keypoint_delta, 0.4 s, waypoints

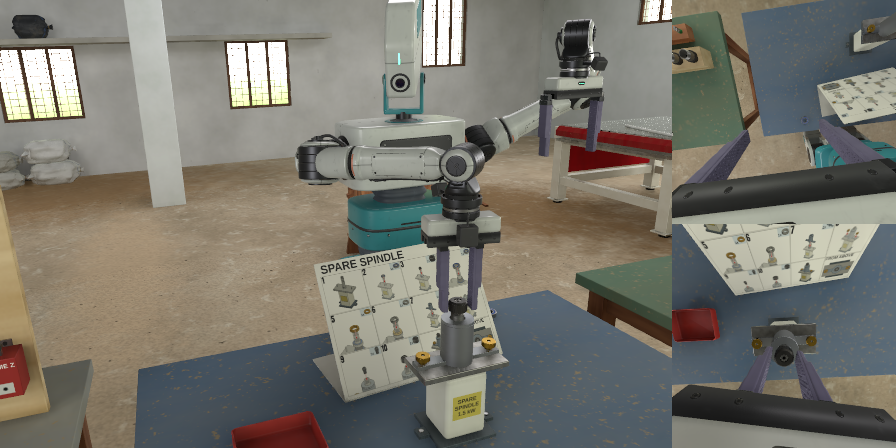R 207 423 881, 0 100 0, 99 0 12, 43. L 547 211 1262, 0 100 0, -94 0 -33, 128. Base. Camera 689, -1 29 96, 100 4 0

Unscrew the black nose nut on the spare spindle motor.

R500500501521499554480499446 B500500500
